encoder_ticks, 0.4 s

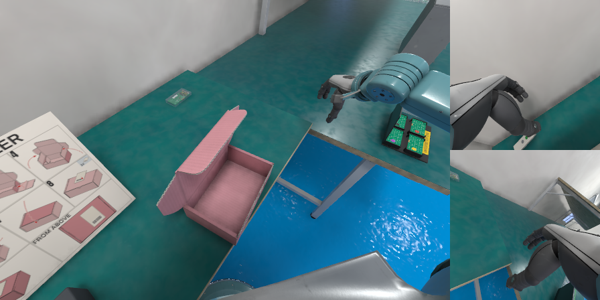R joints 32 75 -25 115 41 -65 53, 518 -429 173, 17 -5 -98, 95 -26 18, 76, tips 15 1 124, 21 92 126, 4 92 125. L joints 82 93 -59 98 73 -69 50, 476 565 300, 17 -16 -97, -78 -62 -4, 58, tips 15 -10 124, 21 -83 125, 4 -83 125. Torso joints 298. Base. Head -14 52. Camera 145 -19 546, 60 -15 -78, -25 -97 0
2413,2896,1762,3362,2518,1313,2649,76,15,1,124,21,92,126,4,92,125,2977,3102,1381,3166,2883,1263,2619,58,15,-10,124,21,-83,125,4,-83,125,298,0,0,2048,1884,2636

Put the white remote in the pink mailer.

2413,2896,1763,3363,2518,1313,2650,76,15,2,124,21,93,125,4,92,125,2888,3183,1270,3122,2907,1473,2637,58,15,-10,124,21,-83,125,4,-84,125,298,0,0,2048,1885,2635
